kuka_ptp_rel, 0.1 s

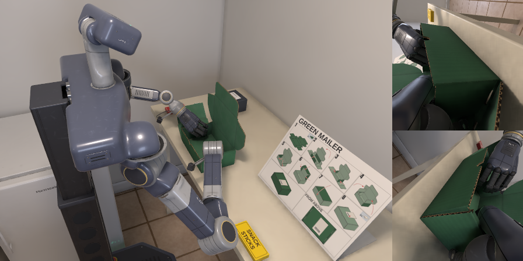R joints 38 46 -90 107 40 -58 -32, 433 21 19, 46 -2 -89, 3 100 -1, 6, tips 14 37 123, 21 57 124, 4 57 124, -12 57 121, -27 60 109. L joints 92 66 -109 109 98 -36 -107, 450 235 33, 71 -2 -71, 6 100 3, 8, tips 16 -34 124, 22 -58 126, 2 -56 124, -12 -55 122, -28 -55 110. Torso joints 625. Base. Camera -25 -803 881, 32 74 -59, 92 -38 2

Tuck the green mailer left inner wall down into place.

R: PTP_REL {A1 -0.14, A2 0.05, A3 0.13, A4 0.13, A5 -0.03, A6 -0.18, A7 0.17}
R: GRIP(0.0)
L: PTP_REL {A1 -2.80, A2 4.90, A3 3.11, A4 0.02, A5 3.96, A6 -3.85, A7 5.47}
L: GRIP(25.8)
L: SET_thumb({thumb_x -0.2, thumb_y -5.3, thumb_z 0.1})
L: SET_index({index_x -0.3, index_y 7.9, index_z -0.6})
L: SET_middle({middle_x -0.2, middle_y 6.9, middle_z 0.0})
L: SET_ring({ring_x -1.0, ring_y 5.2, ring_z -0.1})
L: SET_little({little_x 0.0, little_y 7.6, little_z 0.0})
SET_torso({t1 -0.9})
